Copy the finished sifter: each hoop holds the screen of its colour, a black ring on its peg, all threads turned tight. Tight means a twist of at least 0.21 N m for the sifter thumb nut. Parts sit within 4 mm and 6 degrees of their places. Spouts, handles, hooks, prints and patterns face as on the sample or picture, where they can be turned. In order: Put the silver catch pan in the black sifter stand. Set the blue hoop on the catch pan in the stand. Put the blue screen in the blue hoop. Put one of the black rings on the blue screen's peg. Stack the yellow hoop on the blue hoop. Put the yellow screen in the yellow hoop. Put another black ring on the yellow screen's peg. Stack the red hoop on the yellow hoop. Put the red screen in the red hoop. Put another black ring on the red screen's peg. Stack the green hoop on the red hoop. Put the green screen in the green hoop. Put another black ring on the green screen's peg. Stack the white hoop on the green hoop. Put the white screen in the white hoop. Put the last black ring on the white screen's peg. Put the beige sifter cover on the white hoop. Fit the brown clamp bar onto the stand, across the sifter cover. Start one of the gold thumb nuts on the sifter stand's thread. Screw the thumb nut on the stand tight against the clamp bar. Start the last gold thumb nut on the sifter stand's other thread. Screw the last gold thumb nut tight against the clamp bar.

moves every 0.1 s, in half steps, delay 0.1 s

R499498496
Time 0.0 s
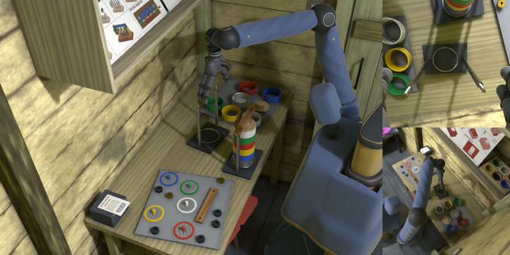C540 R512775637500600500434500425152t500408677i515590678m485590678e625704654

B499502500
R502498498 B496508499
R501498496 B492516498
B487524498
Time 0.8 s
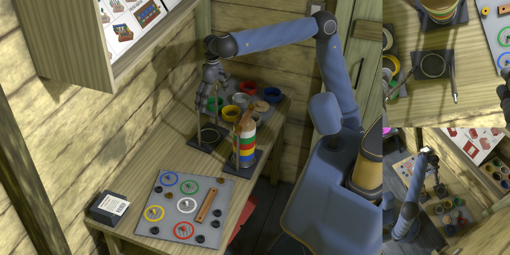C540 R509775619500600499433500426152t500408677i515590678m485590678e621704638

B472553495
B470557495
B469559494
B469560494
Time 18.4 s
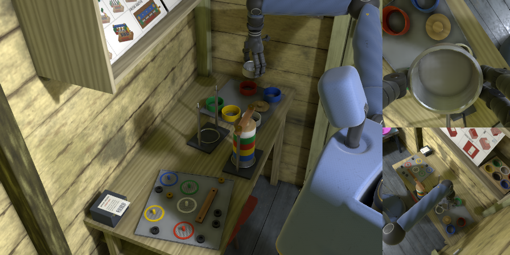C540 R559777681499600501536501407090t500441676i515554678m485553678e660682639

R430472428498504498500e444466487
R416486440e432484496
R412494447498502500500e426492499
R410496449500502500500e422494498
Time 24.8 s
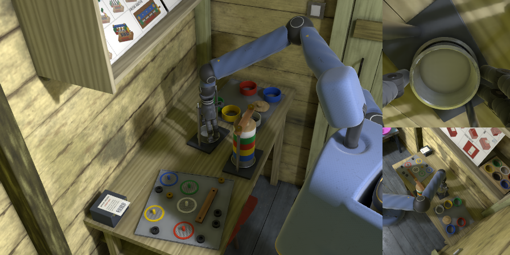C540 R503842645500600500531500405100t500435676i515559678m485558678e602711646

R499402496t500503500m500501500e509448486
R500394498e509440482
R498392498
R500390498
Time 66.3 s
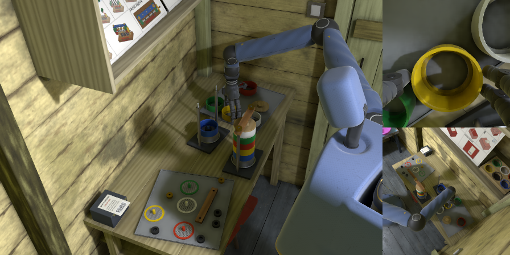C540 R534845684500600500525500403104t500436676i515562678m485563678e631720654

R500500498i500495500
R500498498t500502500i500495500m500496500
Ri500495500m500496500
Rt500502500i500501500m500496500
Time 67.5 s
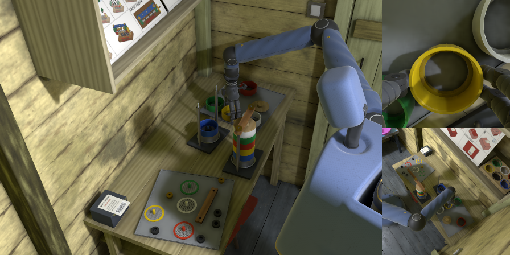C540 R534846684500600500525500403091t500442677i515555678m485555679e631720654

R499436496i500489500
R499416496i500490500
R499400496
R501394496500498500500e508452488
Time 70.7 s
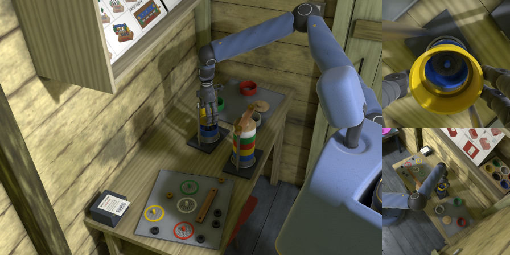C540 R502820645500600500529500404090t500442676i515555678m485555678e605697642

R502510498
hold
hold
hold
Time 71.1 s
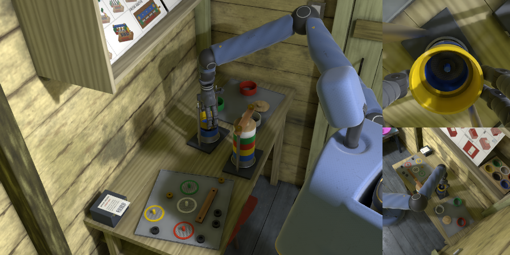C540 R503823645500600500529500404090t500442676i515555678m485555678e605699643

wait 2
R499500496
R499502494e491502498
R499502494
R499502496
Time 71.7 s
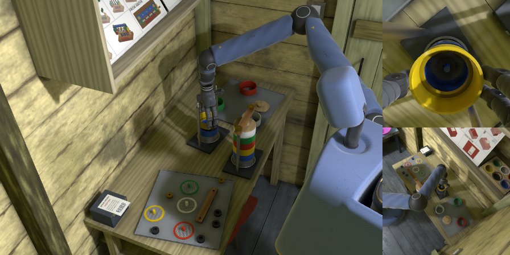C540 R502824645500600500529500404090t500442676i515555678m485555678e604699643

R502504498
R502506498
R500506498
R499506496
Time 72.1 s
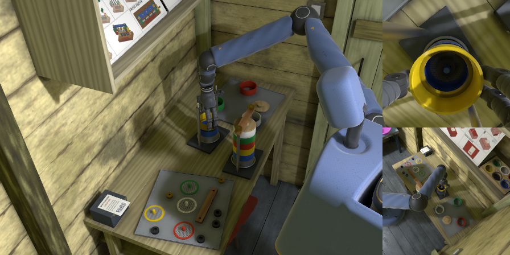C540 R503826645500600500529500404090t500442676i515555678m485555678e604700643

R499506496
R502504498
R502504498
R499506496
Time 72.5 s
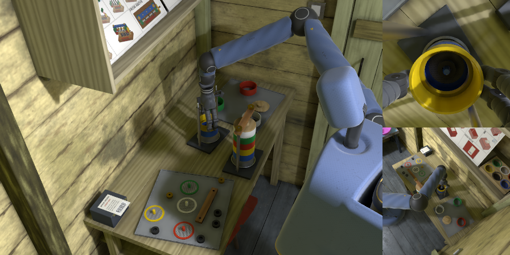C540 R502828645500600500529500404090t500442676i515555678m485555678e604701643

R500496498
hold
hold
hold
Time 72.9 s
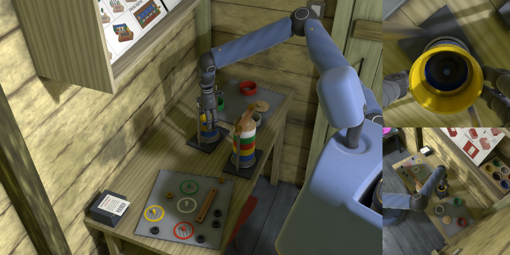C540 R502828645500600500529500404090t500442676i515555678m485555678e604701643

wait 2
R501498496500498500500t500510500i500492500m500493500
Rt500503500i500497500m500498500
Rt500499500i500501500m500501500
R500494498t500498500i500502500m500502500
R500480498t500497500i500503500m500503500
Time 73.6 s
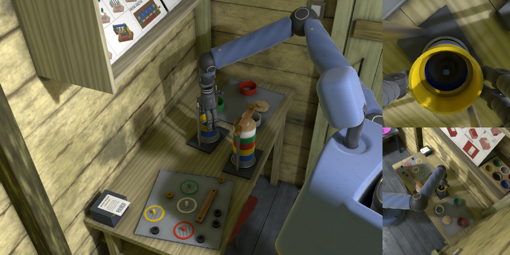C540 R503828645500600500530500405092t500441676i515556678m485556678e604701643

R499462496t500496500i500504500m500504500
R499434496t500494500i500507500m500507500
R500412498t500507500i500495500m500495500
R502400498t500515500i500488500m500488500e509450482
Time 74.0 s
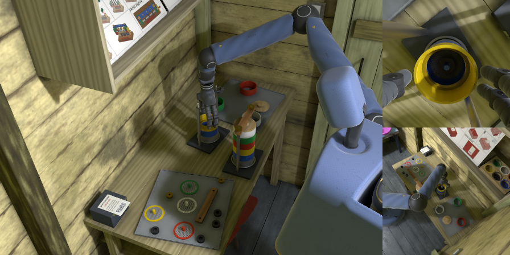C540 R502820645500600500530500405101t500436676i515560678m485560678e606697642

R499394496m500488500e507444476
R497388496i500488500m500488500e505446474
R497390496t500510500i500488500m500488500e503450475
R493396487t500510500i500488500m500488500e496450472
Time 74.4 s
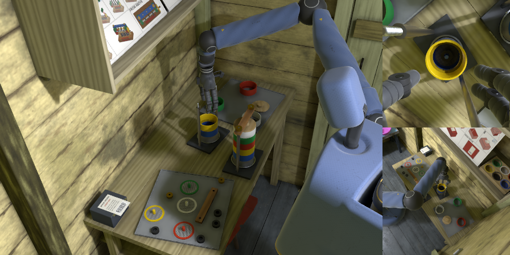C540 R502797645499600500530500405075t500450676i515548678m485549678e609684638

R486406472t500511500i500488500m500488500e485434456
R472428444t500512500i500488500m500488500e470440453
R459454419t500512500i500488500m500488500e458466464
R452482406t500512500i500488500m500488500e450490475
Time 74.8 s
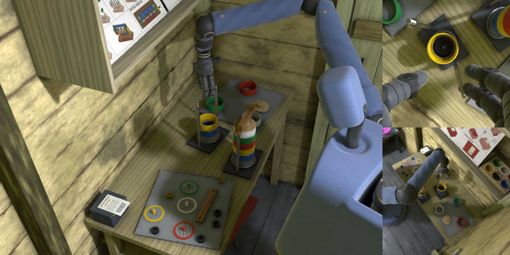C540 R499777638499600500530500405049t500463677i515534678m485534678e607670629

R450498404t500512500i500488500m500488500e447500480
R452512404t500502500i500499500m500498500e443508483
R451520402t500506499i500496499m500495499e442514485
R452528406t500501500i500499500m500499500e440518486
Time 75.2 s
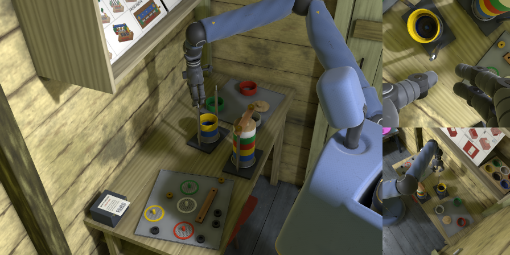C540 R488776618500600500530500405023t500476677i515522678m485521678e596668623

R453534408t500506499i500495499m500495499e440522484
R455540409t500502500i500498500m500498500e438526484
R457544409t500502499m500498499e436530485
R456546413t500506498i500495499m500495498e436534485
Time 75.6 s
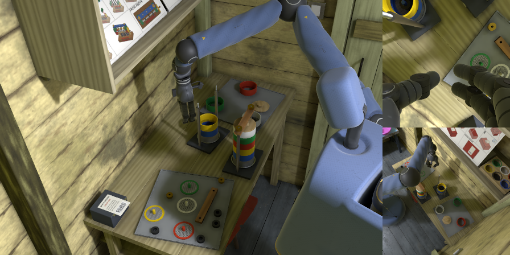C540 R477784598501600501530500405017t500480676i515519677m485519678e582672619

R458552413t500501500i500499500m500499500e435538481
R458554415t500504499i500497499m500497499e434538477
R458552415t500497502i500502501m500503502e434538475
R458550415e433540473
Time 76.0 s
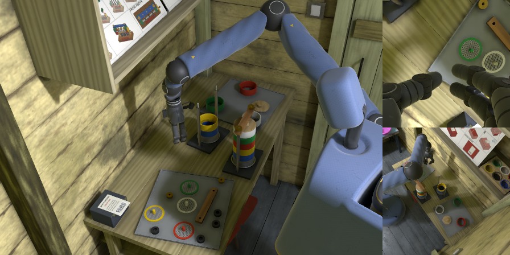C540 R468796579501600501530500405011t500483675i515517677m485516677e566679613

R458554415e432542469
R458554417m500501500e434542465
R458552417e435542460
R458552415e436544458
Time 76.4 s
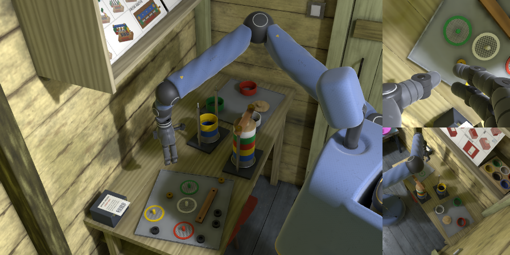C540 R458808561501600501530500405015t500480677i515518678m485519678e551687605

R458552415e435546454
R458554415e437548450
R458556417500502502500e439554451
R464558424e445566460
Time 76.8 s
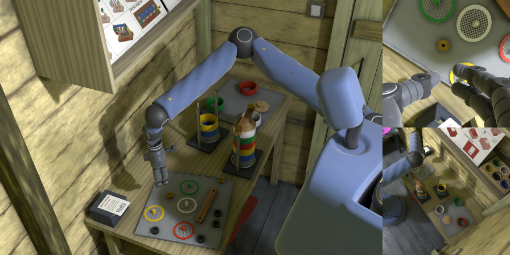C540 R448821543501600500530500405016t500480677i515519678m485519678e536696594

R468556435e452562463
R478556451e463550469
R485548468
R495536485
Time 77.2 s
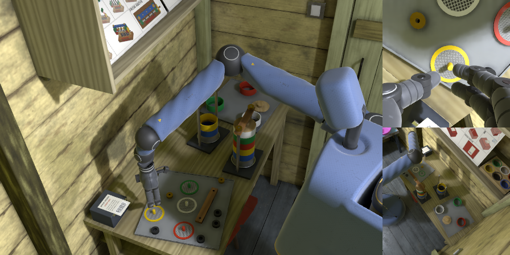C540 R441834529501600501529501404016t500480677i515519678m485519678e525708584

R499524494
hold
R504502499
hold
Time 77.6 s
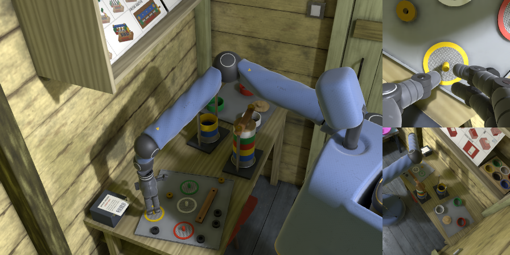C540 R440840527500600501529501404016t500480677i515519678m485519678e523712583

R502498498
hold
R500502500
R498508502
R498514502
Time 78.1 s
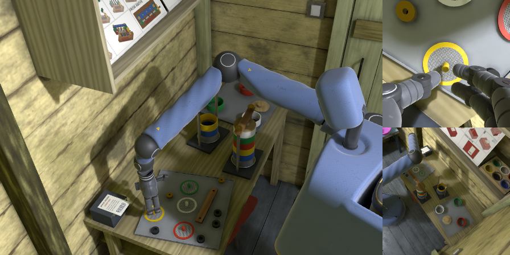C540 R440841527500600501529501404016t500480677i515519678m485519678e523713583

R500516500498500500500
R500518500
R500516500
R502514500
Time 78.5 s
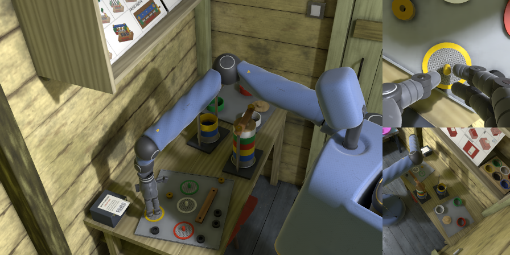C540 R439845528500600500529500404016t500480677i515519678m485519678e522716584

R502510500t500504500i500496500m500496500
R502506498t500505500i500495500m500495500
R502502498t500505500i500495500m500495500
Rt500505500i500495500m500495500
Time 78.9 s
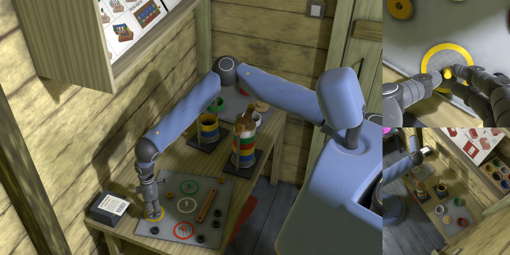C540 R439847528500600500529500404010t500483677i515516678m485516678e522718584

Rt500501500i500499500m500495500
Rm500495500
Rm500495500
Rt500504499i500496499m500499499
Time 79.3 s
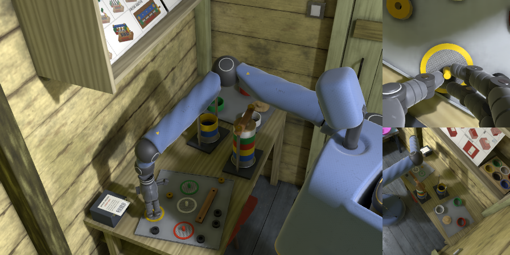C540 R439848528500600500529500404005t500485677i515515679m485510678e522718584

Rt500507497i500494498m500498498
hold
Rt500506498i500494498
hold
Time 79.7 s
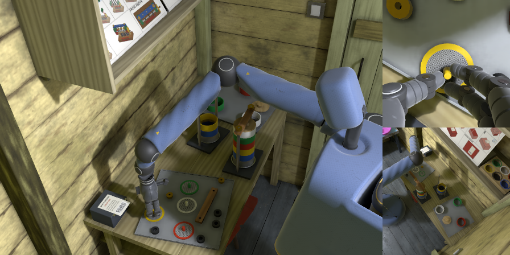C540 R439848528500600500529500404001t500487676i515514678m485507677e522718584

hold
R502482500
R502462500
R505442505e511464502
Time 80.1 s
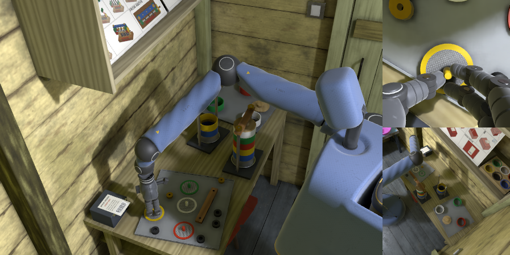C540 R439845528500600500529500404001t500487676i515514679m485507676e522717584

R513428514e520450510
R525420534
R539424551
R548432564
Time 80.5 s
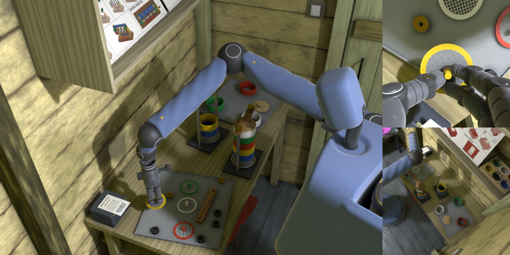C540 R443830533499600500529500404001t500488676i515515679m485507676e528706588

R550438567
R553440569e561456551
R553442571
R551442569
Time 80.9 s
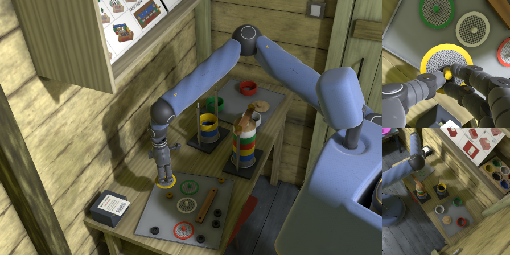C540 R455816549499600500529500404001t500488676i515515679m485507676e542696601

R551442569
R551444569502500498500
R551444569e566462535
R551442569e570460533
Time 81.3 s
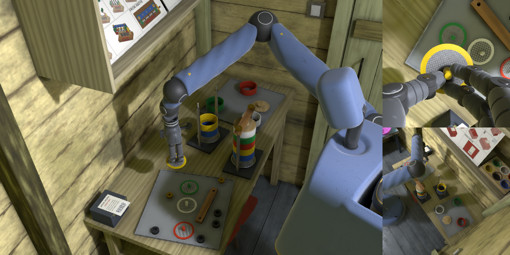C540 R467804565499600500529500404001t500488676i515515679m485507676e558688612

R553442569
R553444569
R551442569e570464522
R549444570e570442502
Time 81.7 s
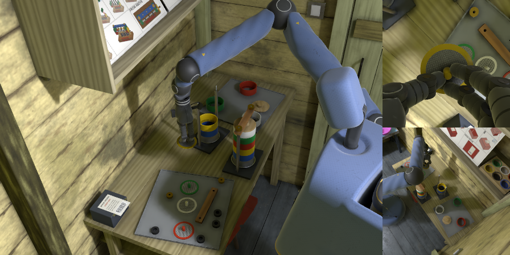C540 R479791581499600500529500404001t500488676i515515679m485507676e575679620

R549444570e569444500
R546448574t500504498i500492497e567466509
R543454581
R538460588
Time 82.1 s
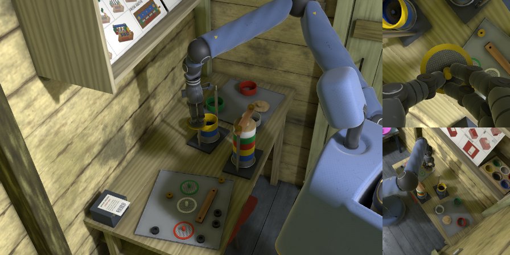C540 R489780597499600499529500404001t500487676i515514679m485507676e592668621

R535466591
R529472592e537492509
R525478595
R520486596504500499500
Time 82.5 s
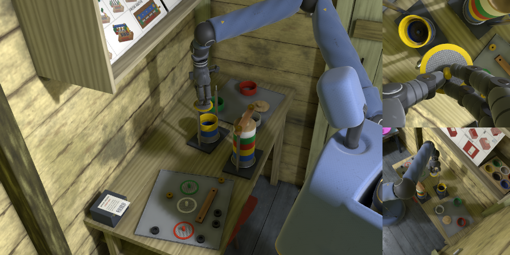C540 R497773619499600499529499404001t500487676i515514679m485507676e604666625

R514498597
R510514588
R507532574
R506554548e491530518
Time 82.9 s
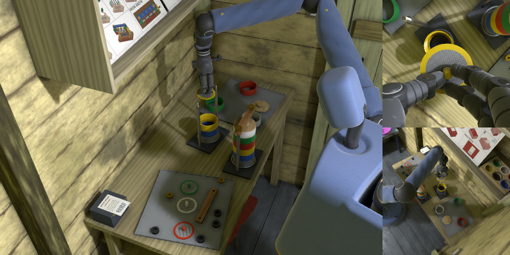C540 R500775639500600499529499404001t500487676i515514679m485507676e608668628

R503572524e489542525
R501586506e489562535
R502598498
R502596498
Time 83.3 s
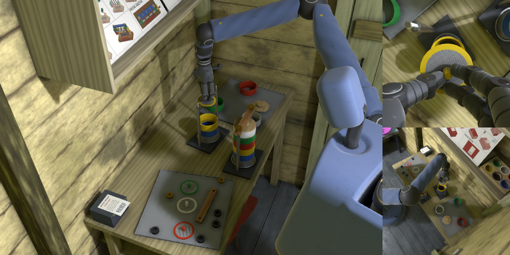C540 R501793645500600500529500404001t500487676i515514679m485507676e607677633

R499586496
R501572494
R501556496e488534513
R502538498
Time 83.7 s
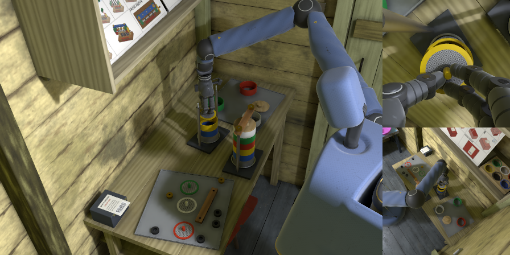C540 R501812645500600500529500404001t500487676i515514679m485507676e604689639

R499522496
R499510496
hold
hold
